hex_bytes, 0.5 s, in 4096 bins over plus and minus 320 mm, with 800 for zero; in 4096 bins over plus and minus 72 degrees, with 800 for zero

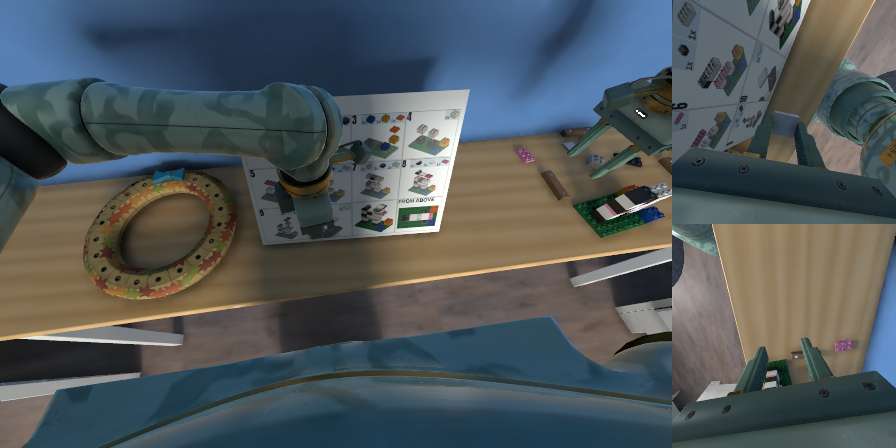R 474 345 320, 0 100 0, -29 0 96, 47. L -40 382 206, -1 100 0, 27 0 -96, 31. Base. Camera 529, 0 88 47, 100 0 0

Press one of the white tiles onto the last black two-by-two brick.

7FE80080180080080093B8AB80E7F1800800800FF1800800800
